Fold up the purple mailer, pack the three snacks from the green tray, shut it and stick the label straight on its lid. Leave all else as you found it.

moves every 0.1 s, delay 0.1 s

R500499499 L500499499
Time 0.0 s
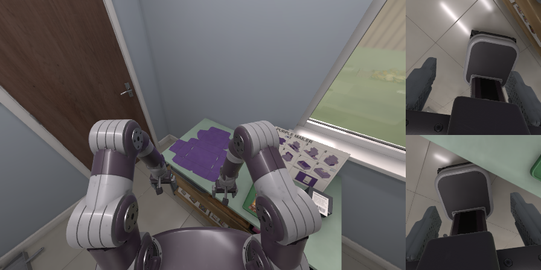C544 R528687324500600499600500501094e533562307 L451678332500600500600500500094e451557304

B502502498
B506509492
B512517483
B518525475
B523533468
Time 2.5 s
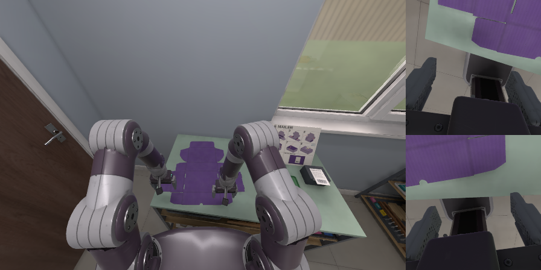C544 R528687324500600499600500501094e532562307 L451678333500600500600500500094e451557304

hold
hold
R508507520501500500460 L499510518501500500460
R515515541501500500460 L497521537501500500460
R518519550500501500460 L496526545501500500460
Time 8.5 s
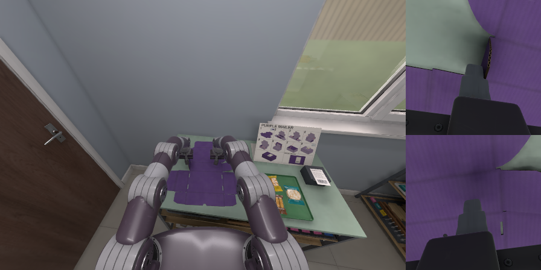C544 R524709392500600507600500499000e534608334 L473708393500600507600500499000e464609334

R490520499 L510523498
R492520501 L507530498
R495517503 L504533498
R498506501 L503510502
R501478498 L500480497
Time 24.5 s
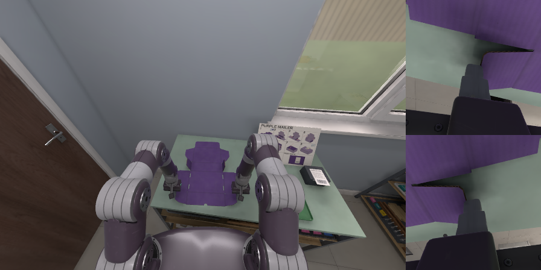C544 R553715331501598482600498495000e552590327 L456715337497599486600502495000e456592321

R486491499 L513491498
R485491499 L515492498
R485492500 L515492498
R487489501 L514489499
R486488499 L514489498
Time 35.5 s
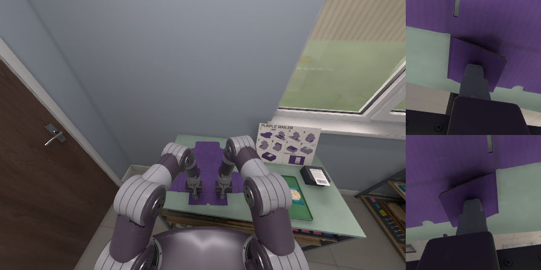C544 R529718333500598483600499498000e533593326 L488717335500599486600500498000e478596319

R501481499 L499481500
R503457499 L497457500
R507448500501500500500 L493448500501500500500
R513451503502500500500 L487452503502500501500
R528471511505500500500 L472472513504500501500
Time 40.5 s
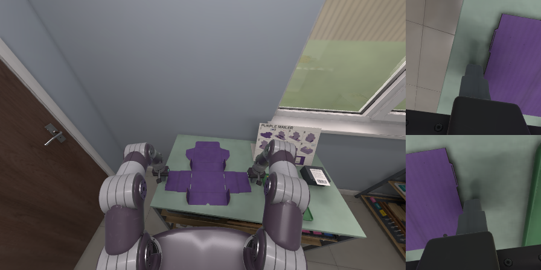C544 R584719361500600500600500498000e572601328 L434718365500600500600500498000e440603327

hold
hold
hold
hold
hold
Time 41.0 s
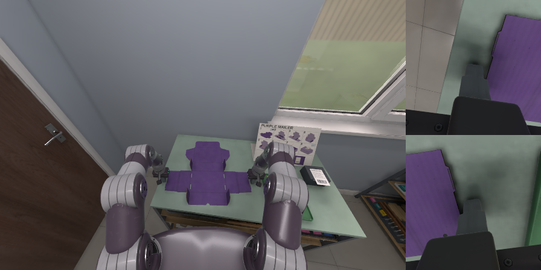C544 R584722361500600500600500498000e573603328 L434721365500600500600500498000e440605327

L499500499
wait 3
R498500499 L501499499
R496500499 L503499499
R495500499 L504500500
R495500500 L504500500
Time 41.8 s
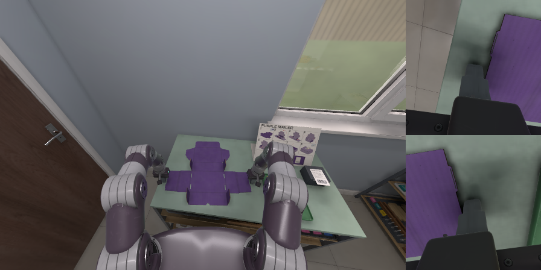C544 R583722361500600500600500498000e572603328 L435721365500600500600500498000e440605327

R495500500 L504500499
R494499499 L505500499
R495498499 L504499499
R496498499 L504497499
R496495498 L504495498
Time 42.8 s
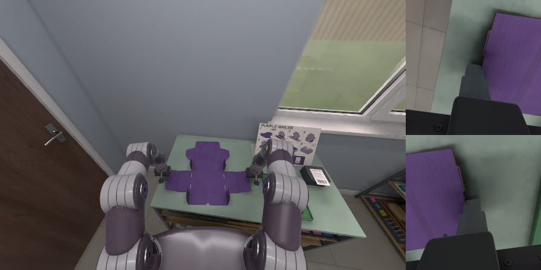C544 R580717361501600500600499498000e570599328 L438716365499600500600501497000e442601327

R491488499 L509488499
R489488499 L510489499
R487489499 L512489499
R486490499 L514489499
R484491499 L516491499
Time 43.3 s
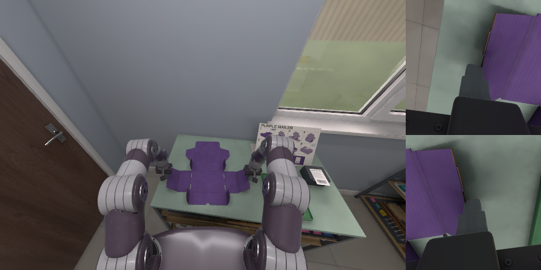C544 R576710362501600501600499498000e567593328 L442709365499600500600501497000e445596326

R483492499 L517493499
R481494499 L519494499
R480496499 L520496499
R480496499 L520496499
R480497499 L519497498
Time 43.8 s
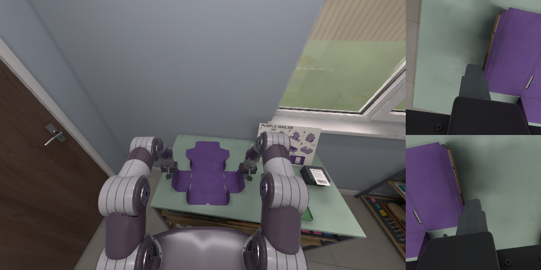C544 R567706361500600500600500498000e561588327 L451705365499600500600501498000e451591324

R481500499 L518500498
R483504499 L516503498
R484509499 L516508499
R484513499 L516514499
R484517500 L515518499
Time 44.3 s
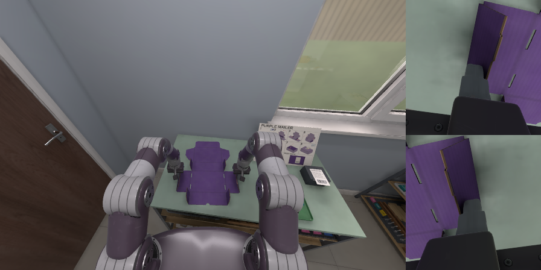C544 R558708361500600500600500498000e555589328 L459707365499600500600501498000e457592325

R486521500 L513521499
R489521500 L510521499
R492519500 L507519499
R496514499 L504514499
R499506499
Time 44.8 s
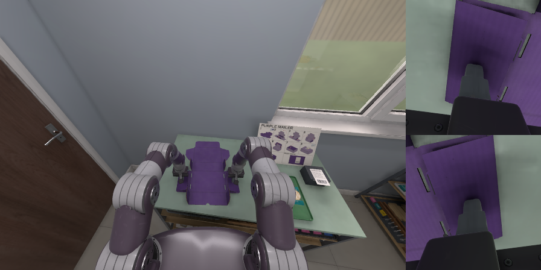C544 R551719362500600500600500498000e550598331 L466718364500600500600500498000e461602327

R501483499 L499483499
R503460499 L497460499
R506448498 L494448499
R512450498 L487450499
R528468498 L471467500
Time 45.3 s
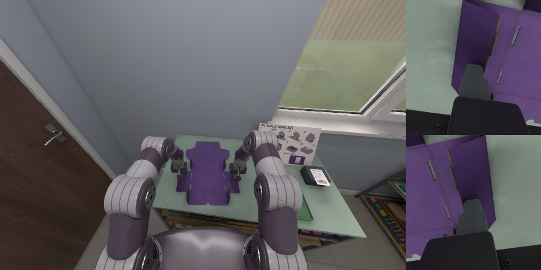C544 R553703361500600501600500498000e551587327 L464703364500600500600500498000e460591324

R543488499 L457488500
R544506500 L457506501
R536518499 L464518501
R520529498 L479529500
R506536498 L494535499
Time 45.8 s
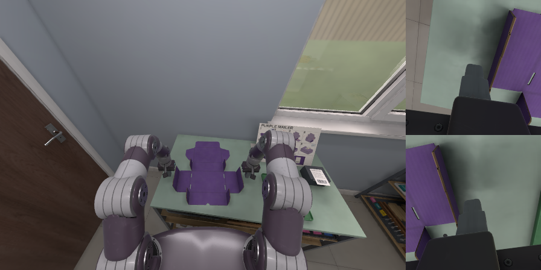C544 R572704361499600500600501498000e563585325 L446703365500600500600500498000e448588323

R495534498 L504534499
R489528499 L511527499
R484520500 L515519498
R483513500 L516513499
R488508499 L511509499
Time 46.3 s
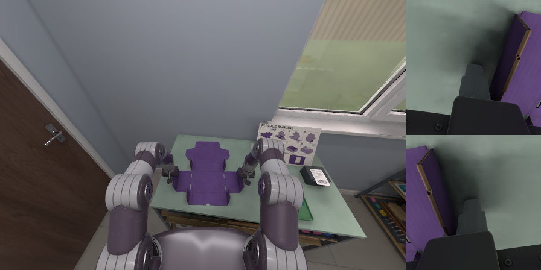C544 R567719361500600500600500498000e562599329 L450719364500600499600500498000e450602327

R495505499 L505505499
R499503499 L501503499
R500503499 L500503499
R499503499 L500503499
R499503499 L501503499
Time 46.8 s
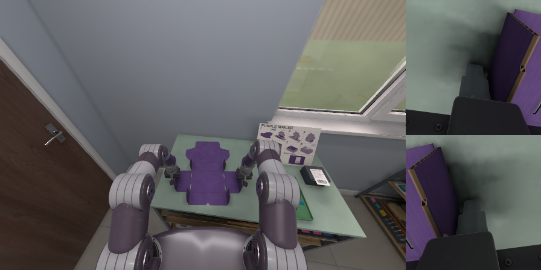C544 R565722361500600500600500498000e560602330 L452722364500600500600500498000e452605328

hold
R499503499
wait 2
R497502499 L502502499
R495502499 L504502499
R494501499 L506501499
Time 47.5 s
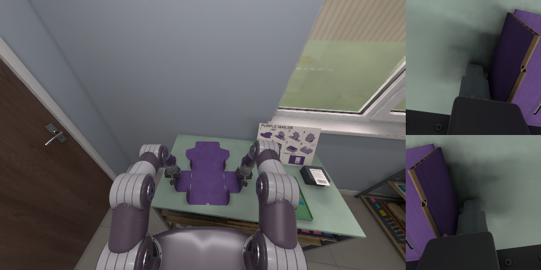C544 R565723362500600500600500498000e560603331 L453722365500600500600500498000e452605329

R495500499 L506500499
R495500499 L505500499
R496500499 L504500499
R496499499 L504499499
R496499499
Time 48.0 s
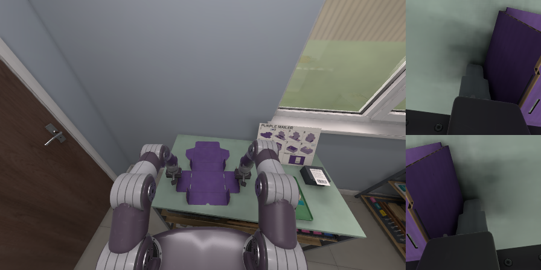C544 R563722361500600500600500498000e558602331 L455722365499600500600501498000e454605328

hold
L502498499
R498497499 L502497499
R497495499 L502495500
R497491499 L503492500
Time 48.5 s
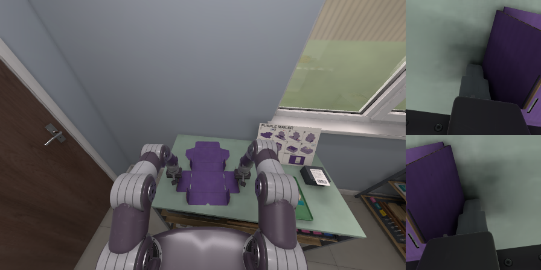C544 R563722361500600500600500498000e558602331 L455721364499600500600501497000e454605328

R496488499 L504488499
R495485499 L505485499
R493484499 L506484499
R491484499 L508484499
R490484499 L510484499
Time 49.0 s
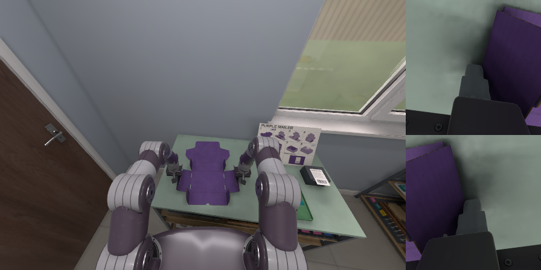C544 R561716361501600500600499498000e557596330 L456715365499600500600501498000e455599327

R489485499 L511485499
R488485499 L512486499
R486486499 L514486499
R485487499 L516487499
R483488499 L517488499
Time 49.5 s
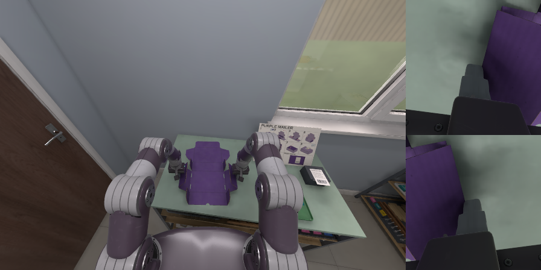C544 R557708362501600500600499498000e553589328 L461708365499600500600501497000e458592325

R481489500 L518489499
R480491500 L520491499
R483493499 L517493499
R500501499 L500501500
R519509499 L481509500
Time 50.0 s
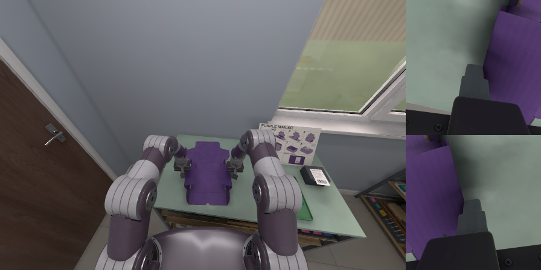C544 R548703362500600500600500498000e547584326 L470702364499600500600501498000e463589323

R527515499 L473516499
R527517499 L472517499
R528512498 L472512499
R527502498 L473502500
R517480498 L483481499
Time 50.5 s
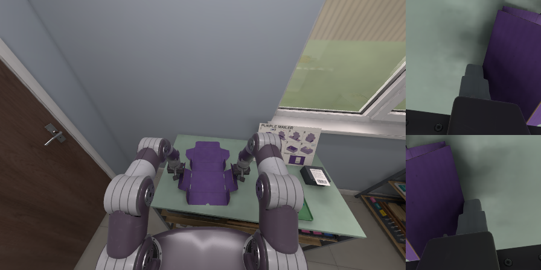C544 R560709361500600500600500498000e556590328 L458709364500600500600500498000e455594325

R507460499 L493461499
R502452498 L497452498
R501455498 L498454498
R500471499 L499471499
L500490500
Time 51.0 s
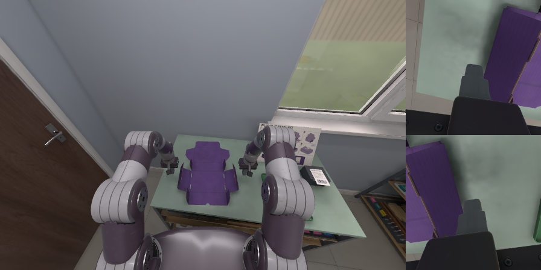C544 R565691361500600501600500498000e558576321 L453691365500600501600500498000e452580320

hold
R500499500
hold
hold
R500499498 L500499498
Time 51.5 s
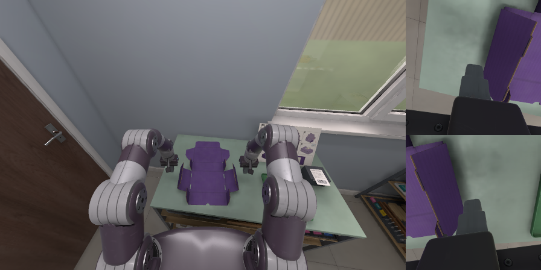C544 R565689361500600500600500498000e558575320 L453688365500600500600500498000e452578319

R500499498 L500499498
hold
hold
R491499490500485501540 L522500501503515497540
R482499480499470502540 L544502503505530495540
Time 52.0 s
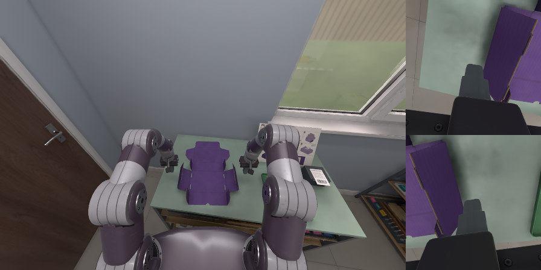C544 R565689360500600500600500501000e558575320 L454688364500600500600500495000e452578319

R479499476498465502540e495496498 L552503504506535494540e521507497
R478499477498465502540e490492497 L553503504507536493540
R477499478499464502539 L554503504507536493540
R478500478499465503500 L552503503506535493514
R479500477498465503500 L553503503506536493500
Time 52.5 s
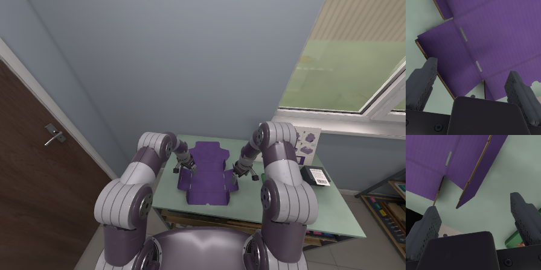C544 R554689350497600497582504557094e552570318 L480690367513599507579494440092e463581318

R479500476498464503500 L554503504506536492500
R478500477499464503500 L554503503506536492500
R479503478499466502500 L552504502507535493500
R482512480498469501500 L547512502506531493500
R485524484498474501500 L539523501505526494500
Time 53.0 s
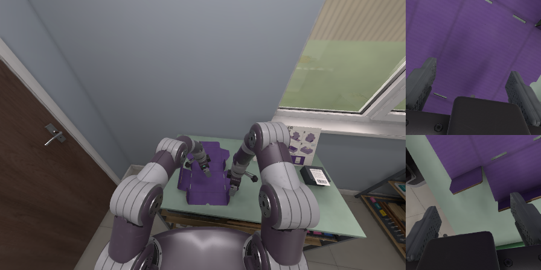C544 R542690338496600492528509596094e545568315 L508692368528596503524496403094e474590319

R490535492499484500500 L524535501503517496500
R497540498 L510541500502507497500
R500543500500500499500 L503544499
R500540501 L500541499
R500524500501501499500 L499527499
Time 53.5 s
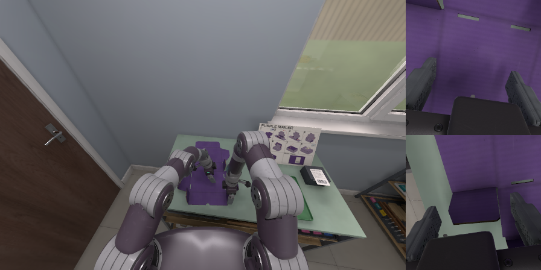C544 R538709334499599489502511599094e541584323 L520711369534594498497499400094e480610323

L499513499
L500505499
L500505498
L499505499
L499505499
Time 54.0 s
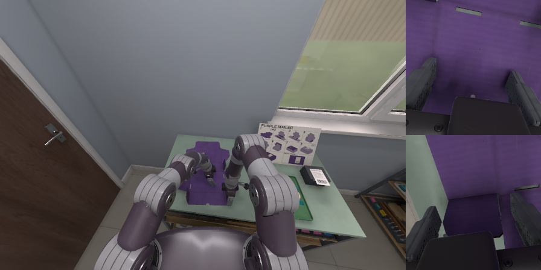C544 R539715334500599490503510599094e540589326 L520720369535594499497500400094e480617324

R500500500 L499506499
hold
hold
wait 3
R499500501
R499500502
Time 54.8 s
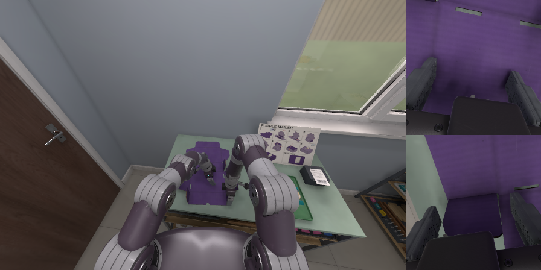C544 R539715335500599490503510599094e540590326 L520720370535594499497500400094e480618325

hold
hold
hold
R501500505 L499507500
R501501510 L499508500
R501499510 L499508501
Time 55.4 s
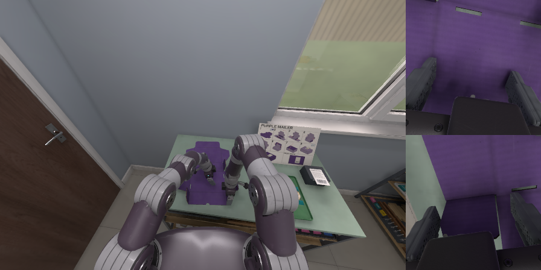C544 R539715336500599490503510599094e540590327 L520720370535594499497500400094e480618325

R500496510
R500493510
R500490511
R500487513503500500500
R499486515504500500500
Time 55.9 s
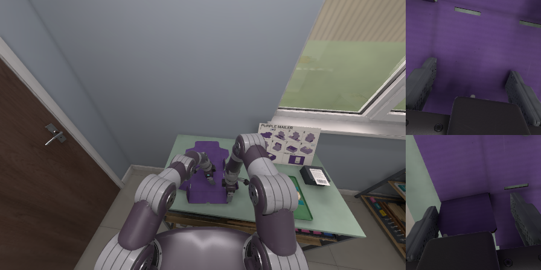C544 R539714339500599488503512599094e541589327 L520720371535594499498500400094e480618325

R499485517505500500500
R500485519505500500500
R500487521505500500500
R500489522505500500500
R500494516
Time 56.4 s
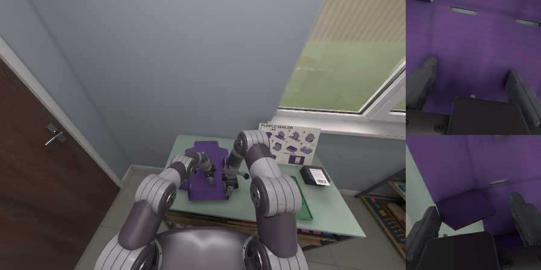C544 R539706347500600493503507600094e541584325 L520720371535594499498500400093e480619326

R500499509503500500500
hold
hold
R500498510503498500500
R501496518503496500500
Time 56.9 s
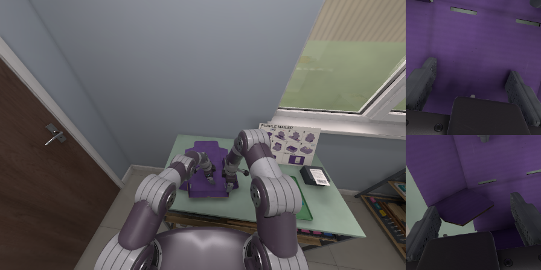C544 R539704350500600495503505600094e541583325 L520720371535594499498500400093e480619325

R501497521503497500500
R500499520
R499501518504500500500
R499503518
R500505518
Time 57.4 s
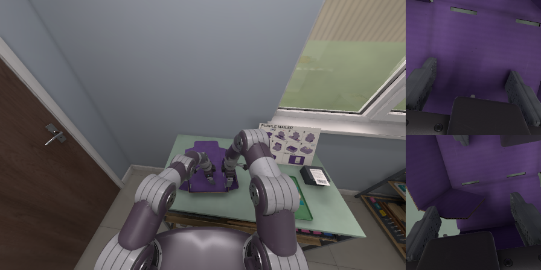C544 R539702358500600496500504600094e542584326 L520720371535594499498500400093e480619325

R500506517503500500500
R499508516
R499509514503500500500
R500508508
R500508503
